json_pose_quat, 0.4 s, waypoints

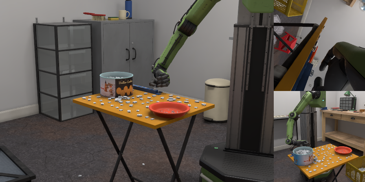R 212 -477 42, 94 -31 -14, 32 95 4, 9, tips 18 30 106, 18 64 108, 6 45 68, -10 42 61. Base. Camera 1883 18 444, -92 -32 -24, -33 94 1
{"arm": {"position": [0.212, -0.477, 0.042], "rotation": [0.647, 0.136, 0.744, -0.092], "gripper": 0.009, "thumb": [0.018, 0.030, 0.106], "index": [0.018, 0.064, 0.108], "middle": [0.006, 0.045, 0.068], "ring": [-0.010, 0.042, 0.061]}, "base": [0.000, 0.000, 0.000]}

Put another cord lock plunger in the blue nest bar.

{"arm": {"position": [0.215, -0.479, 0.047], "rotation": [0.631, 0.134, 0.760, -0.078], "gripper": 0.011, "thumb": [0.017, 0.028, 0.106], "index": [0.017, 0.066, 0.107], "middle": [0.006, 0.043, 0.074], "ring": [-0.010, 0.041, 0.066]}}
